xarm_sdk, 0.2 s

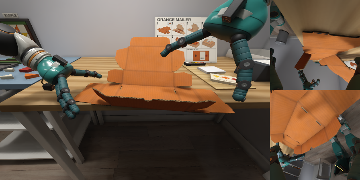R 416 -137 908, -6 44 -89, -78 -58 -23, 126, tips 0 -95 132, 12 95 134, -12 95 134. L 462 136 824, 0 -77 -64, 100 -1 1, 126, tips 0 102 126, 12 -101 129, -12 -101 129. Base. Head 0 32. Camera 194 0 999, 85 0 -53, 0 -100 0
right.set_servo_cartesian([416.4, -137.2, 907.9, -165.4, 22.4, -48.0])
right.set_gripper_position(850)
right.move_thumb(0.0, -95.4, 131.6)
right.move_index(11.5, 94.9, 133.6)
right.move_middle(-11.5, 94.8, 133.6)
left.set_servo_cartesian([461.8, 135.6, 824.2, 178.9, 50.1, 88.8])
left.set_gripper_position(850)
left.move_thumb(0.0, 101.6, 125.7)
left.move_index(11.5, -101.3, 129.2)
left.move_middle(-11.5, -101.4, 129.2)
base.move(0.0, 0.0, 0.0)
head.move(0.0, 31.9)

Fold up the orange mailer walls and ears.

right.set_servo_cartesian([430.9, -130.7, 900.7, -167.1, 11.5, -35.5])
right.move_thumb(0.0, -96.3, 131.8)
right.move_index(11.5, 94.8, 133.2)
right.move_middle(-11.5, 95.0, 133.4)
left.set_servo_cartesian([461.8, 135.7, 824.1, 178.9, 50.2, 88.8])
left.move_thumb(0.0, 102.6, 124.4)
left.move_index(11.5, -101.7, 129.0)
left.move_middle(-11.5, -102.8, 127.6)
base.move(0.0, -0.1, 0.0)
